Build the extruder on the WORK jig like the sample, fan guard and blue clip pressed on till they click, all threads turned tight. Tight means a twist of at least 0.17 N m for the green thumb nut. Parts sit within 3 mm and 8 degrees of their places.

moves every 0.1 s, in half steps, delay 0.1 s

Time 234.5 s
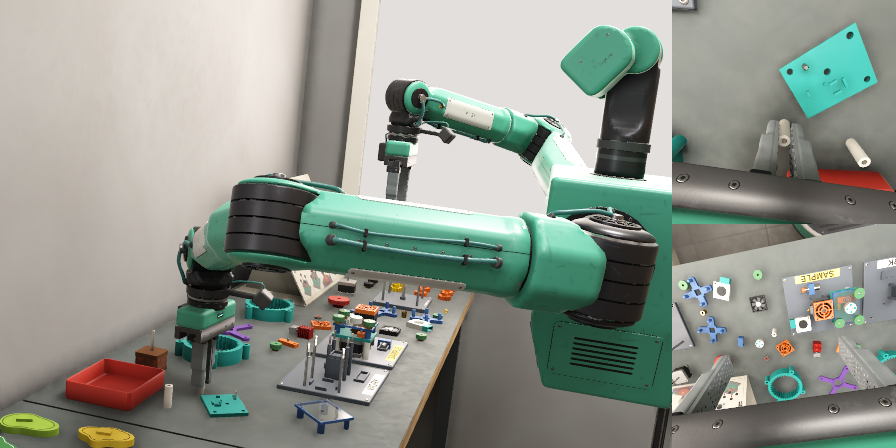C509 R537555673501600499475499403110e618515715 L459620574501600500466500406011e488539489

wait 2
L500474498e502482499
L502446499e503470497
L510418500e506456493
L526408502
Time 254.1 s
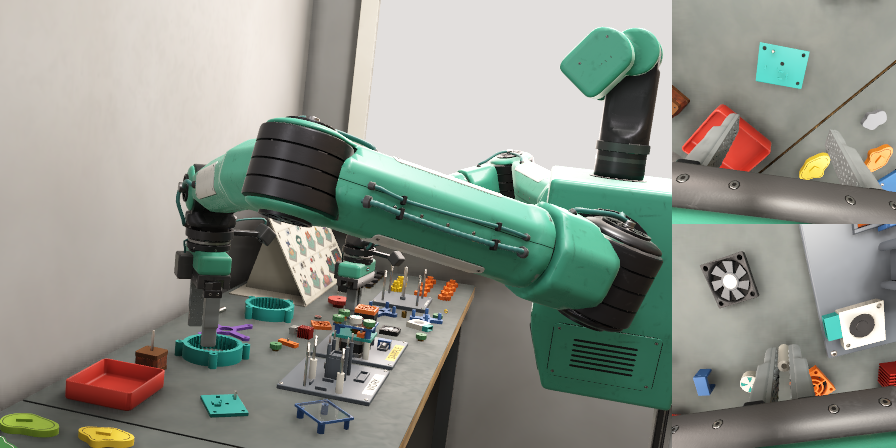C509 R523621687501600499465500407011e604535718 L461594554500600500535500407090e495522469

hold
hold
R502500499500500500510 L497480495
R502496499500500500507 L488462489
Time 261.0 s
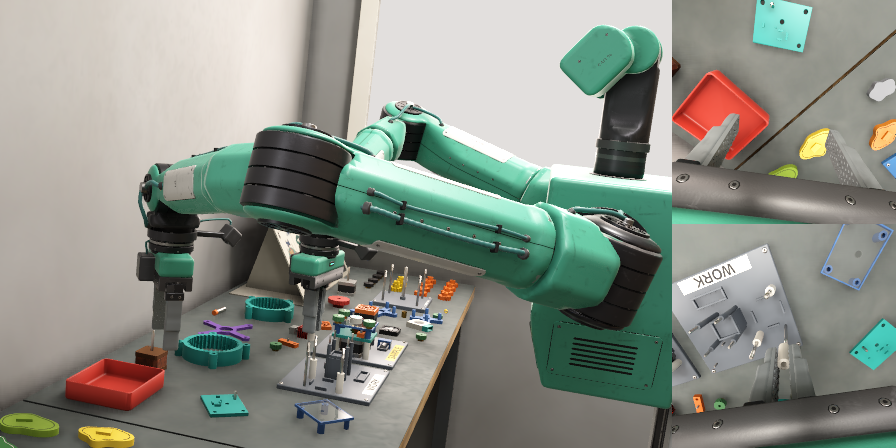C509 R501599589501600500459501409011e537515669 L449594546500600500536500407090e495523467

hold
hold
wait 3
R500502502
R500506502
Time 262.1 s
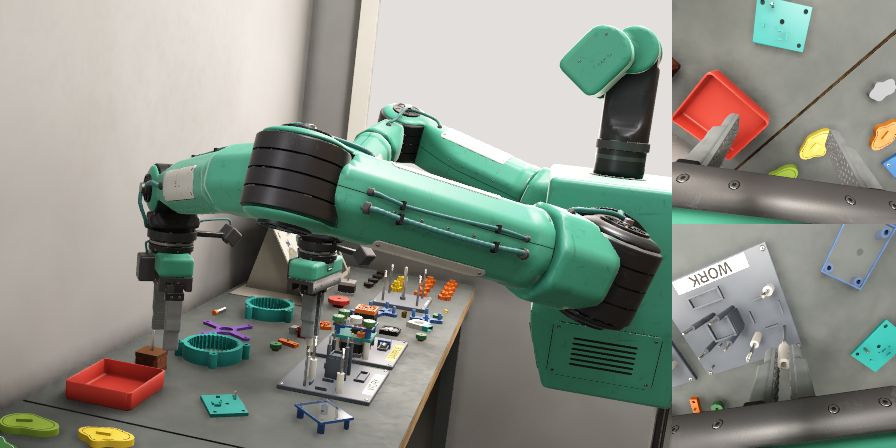C509 R501602589501600500459501409011e536516668 L449594546500600500536500407090e495523467

hold
R504520499
R504544501
R502560500
R502560500
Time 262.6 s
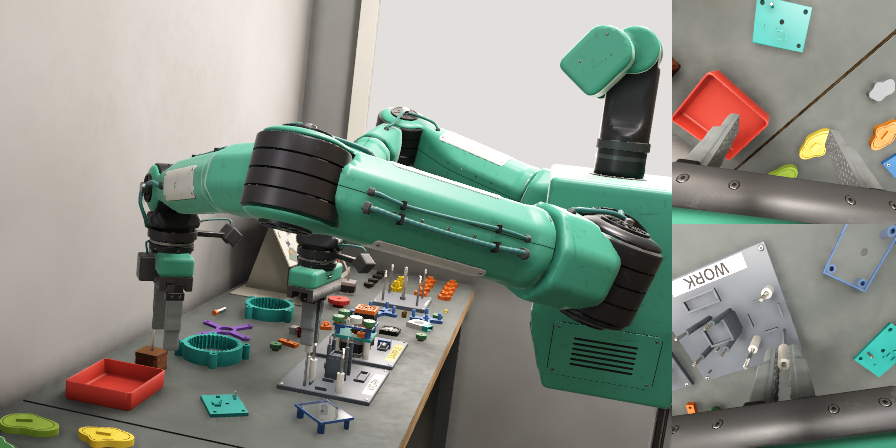C509 R501606589501600500459501409011e535519668 L449594546500600500536500407090e495523467

R502556500
R502546500e490526491
R502528500e493516494
R502508500e498506500
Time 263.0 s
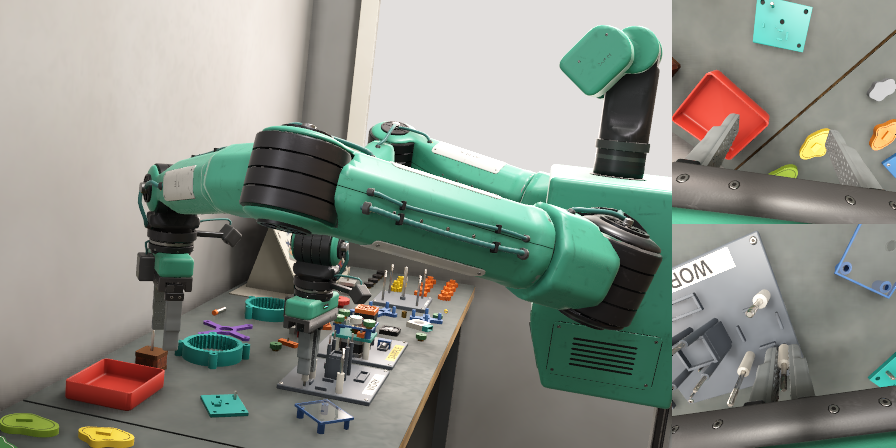C509 R501618589501600501459501409011e533526667 L449594546500600500536500407090e495523467

hold
hold
R502498500500500500505
hold
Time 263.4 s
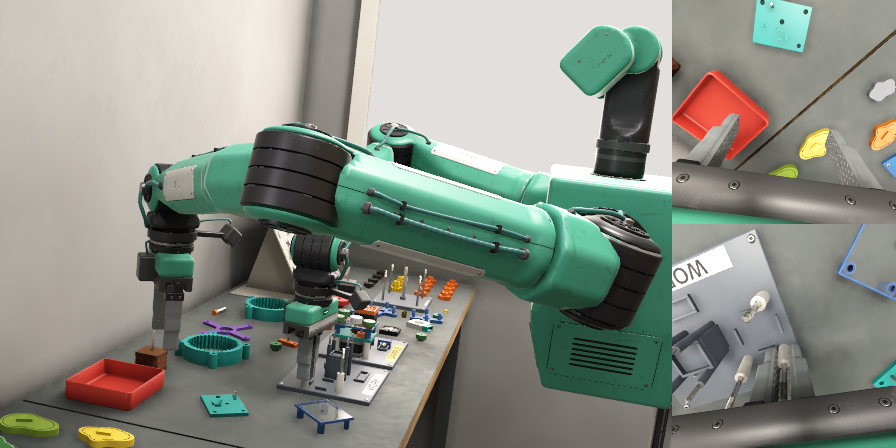C509 R501620589501600500459501409011e533526667 L449594546500600500536500407090e495523467

hold
hold
R502484500
R502458500
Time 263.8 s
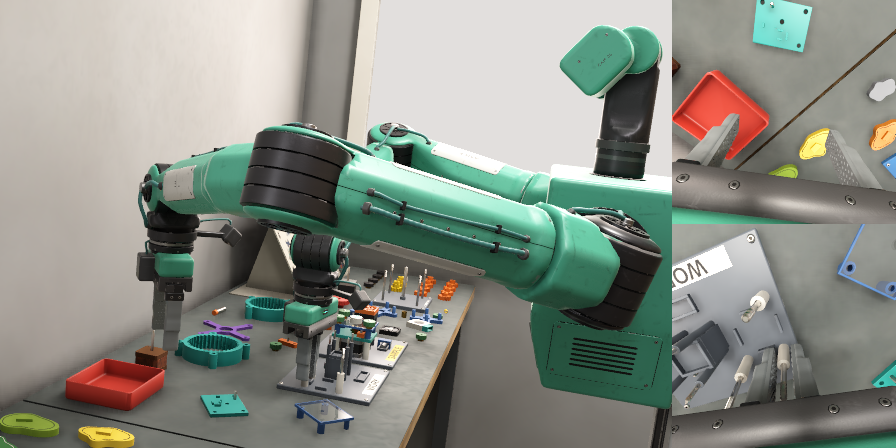C509 R501619589501600500459501409016e533526667 L449594546500600500536500407090e495523467

R502428500
R504406501
R507408524500506500540e529450523
R509426560500512500500
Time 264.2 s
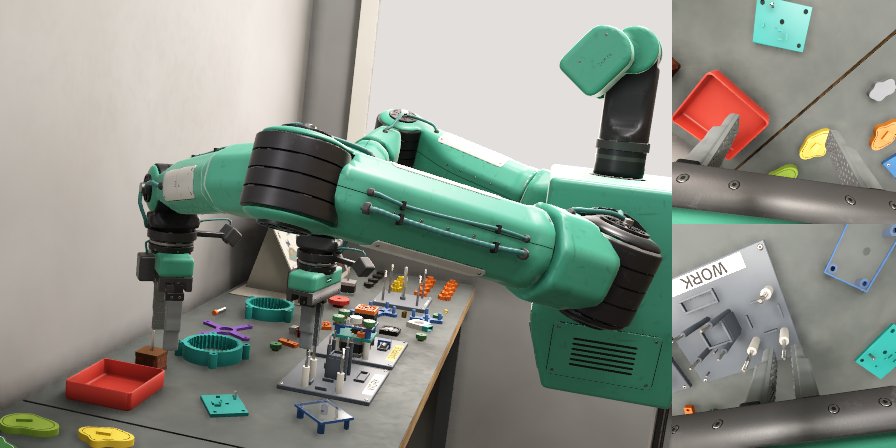C509 R501604589501600500459501409016e535519668 L449594546500600500536500407090e495523467

R511450595500520500500
R514476618500524500500
R515492629500526500500e578502588
R515498631500526500500
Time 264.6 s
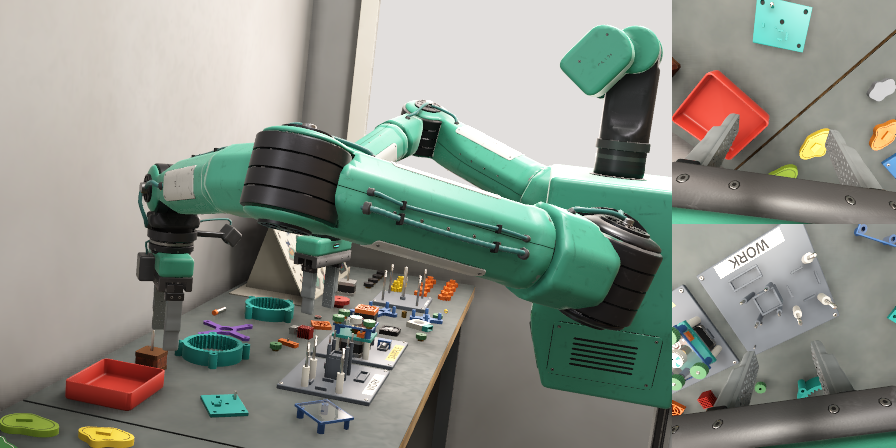C509 R503595610501600500445500416056e548513683 L449594547500600500536500407090e495523467

R515498631500528500500
R517500631502528500500e585516569
R515498631502528500500e584516561
R515498631500526500500e586522555
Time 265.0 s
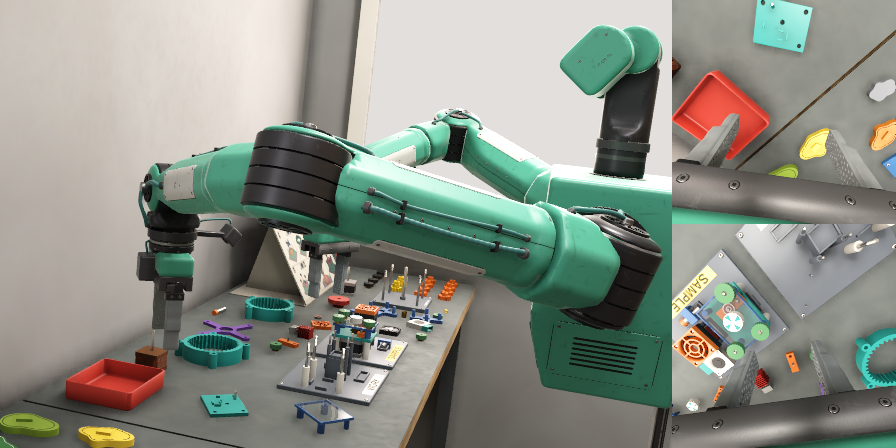C509 R507595638500600500430500429056e567516700 L449594547500600500536500407090e495523467

R515498631500526500500e582522546
R515498629502526500500
R513498628502528500500
R514498626502528500500
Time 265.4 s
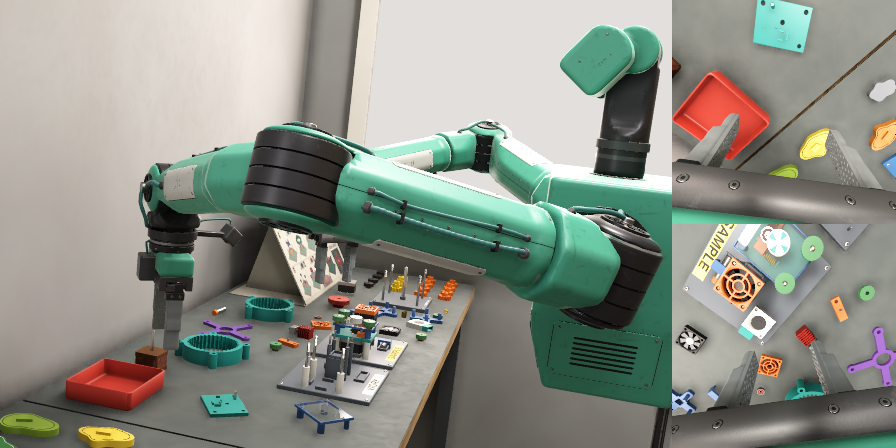C509 R510595666500600499417500444056e587521711 L449594547500600500536500407090e495523467

R513498628502528499500e557518519
R513496628502526500500e548514513
R515496631500526500500e544518512
R515498629500526500500e535520510
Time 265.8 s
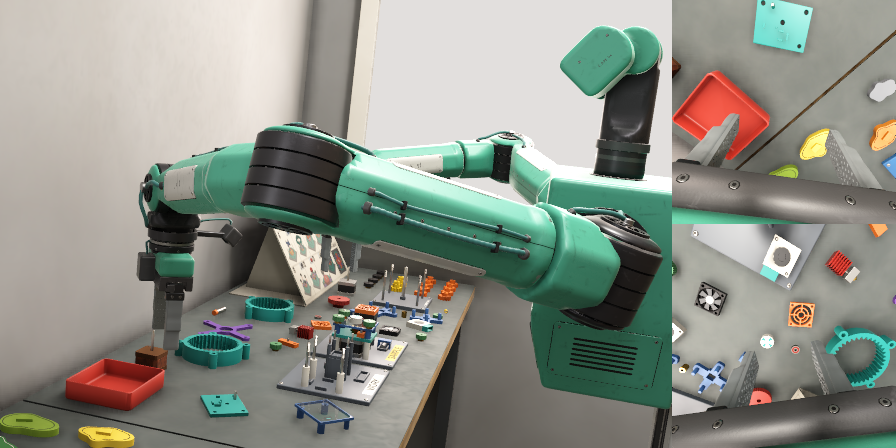C509 R513595694501600500407500462056e601525716 L449594547500600500536500407090e495523467

R515498629502528500500e527512506
R513498628502528500500
R511496628502526500500
R513498628502526500500
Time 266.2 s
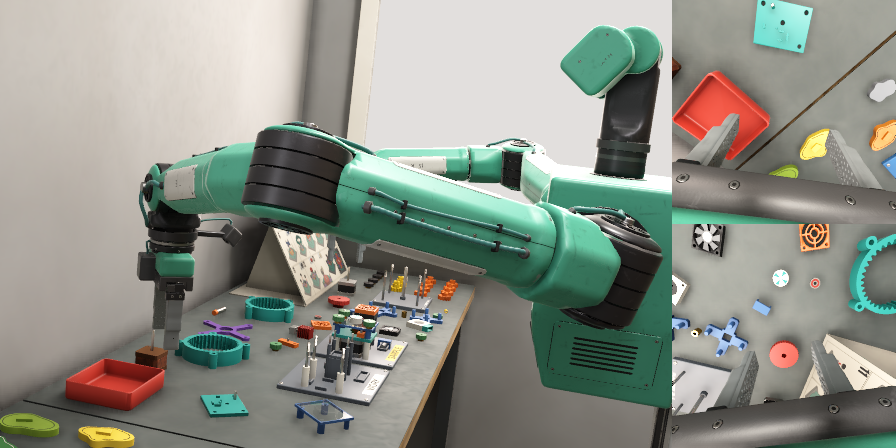C509 R517596722501600499402501482056e609529718 L449594547500600500536500407090e495523467

R514496626502528500500
R514498626502528500500e474494496
R511502622502526500500
R508510615502524500500
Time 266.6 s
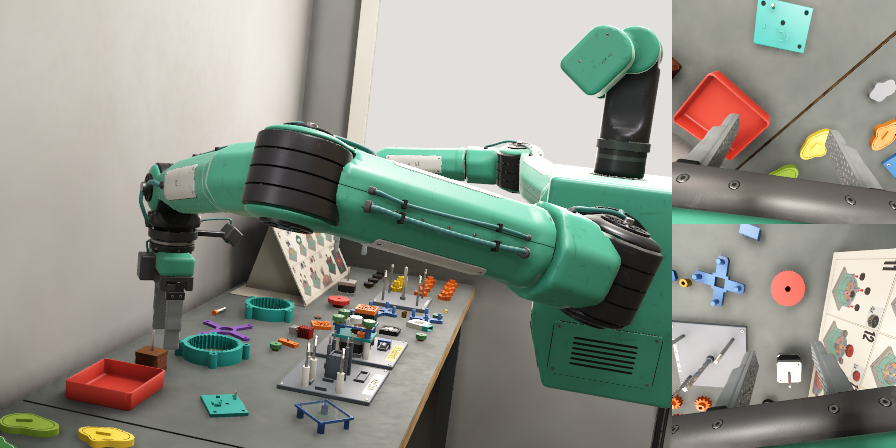C509 R521596750501600499400501502056e608530718 L449594547500600500536500407090e495523467

R507528592502520500500
R504546563502512500500
R501550533502506500500
R498538510
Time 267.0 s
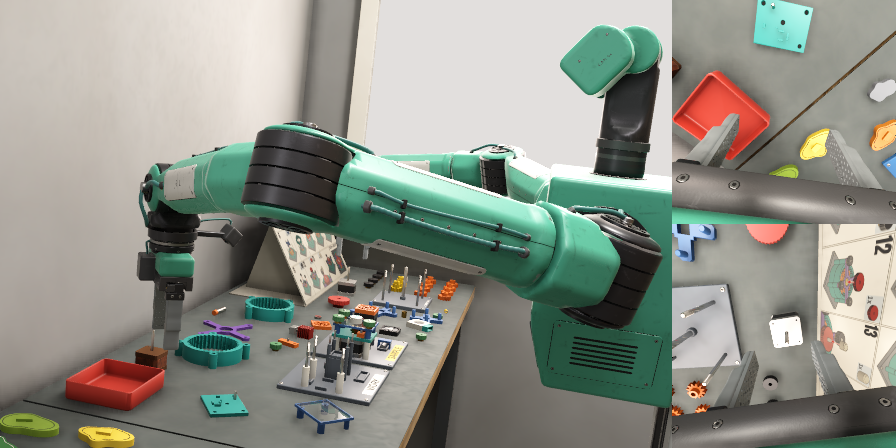C509 R523604768501600499401501515056e599533717 L449594547500600500536500407090e495523467

R498520500
R501506496502500500500
R501498496
hold
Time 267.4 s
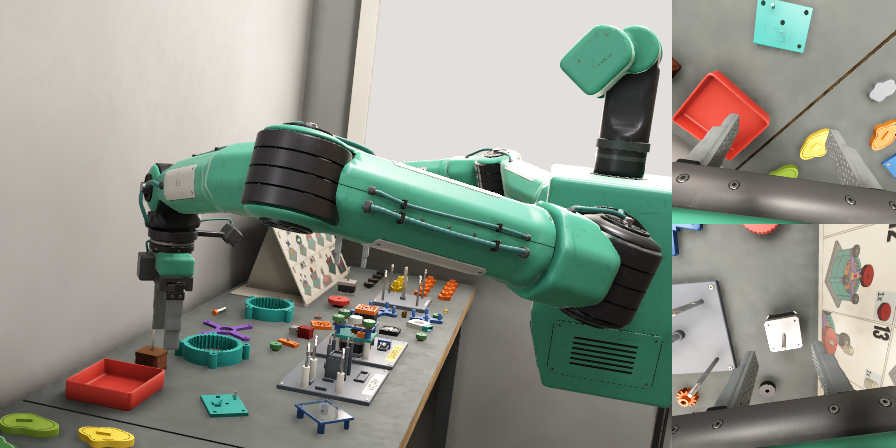C509 R522608769501600500401501515056e597535717 L449594547500600500536500407090e495523467

hold
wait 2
R499496494
hold
hold
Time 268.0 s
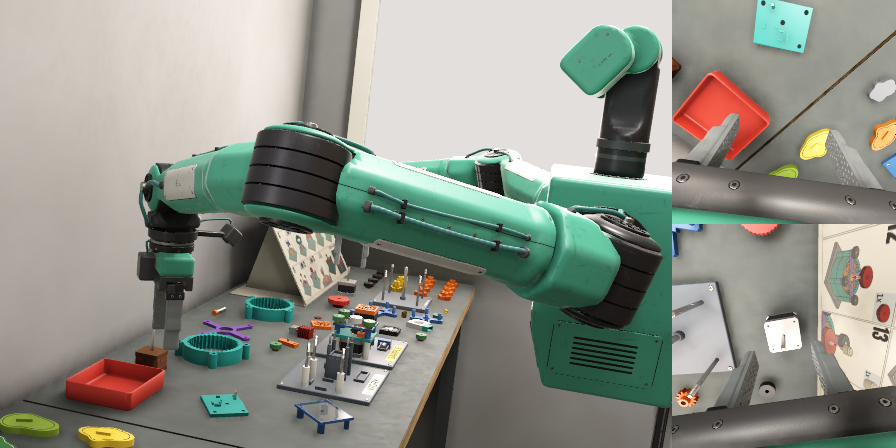C509 R522608769501600500401501515056e597535717 L449594547500600500536500407090e495523467

hold
R503514497
R503534495
R503544495
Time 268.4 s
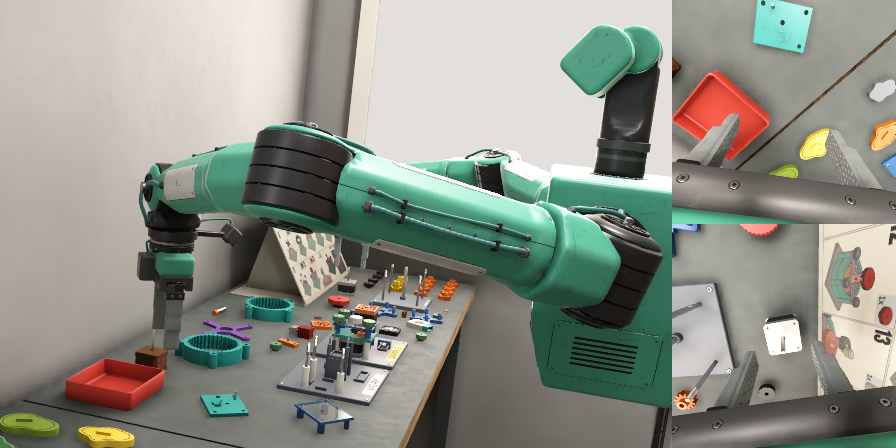C509 R522610769501600500401501515056e597536717 L449594547500600500536500407090e495523467

R501544496
R500540498
R500534498
R501518496
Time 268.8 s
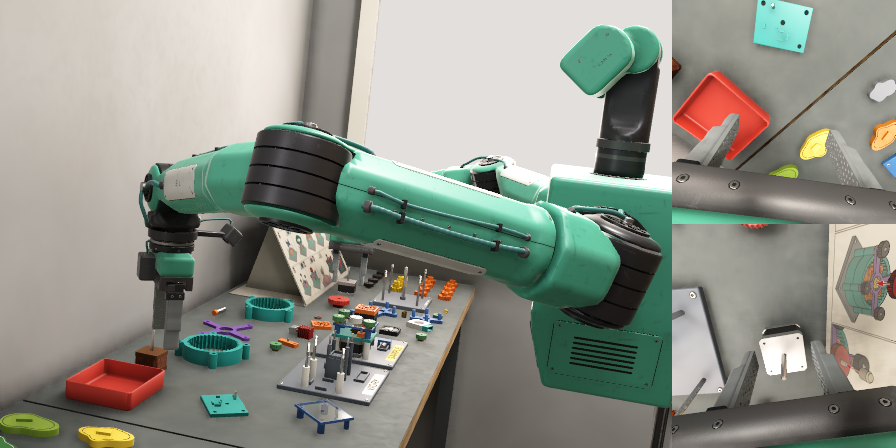C509 R522620769501600500401501515056e596539717 L449594547500600500536500407090e495523467

hold
R502496499
R502496499500500500479
hold
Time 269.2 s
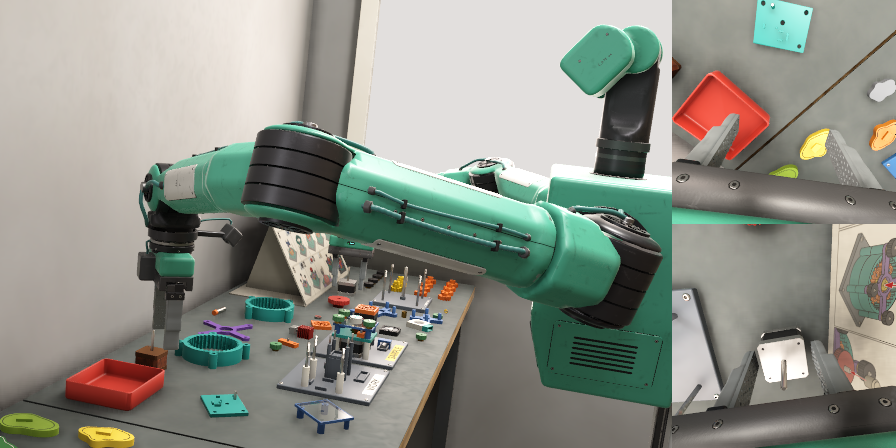C509 R522622769501600500401501515056e595540717 L449594547500600500536500407090e495523467

hold
hold
hold
hold
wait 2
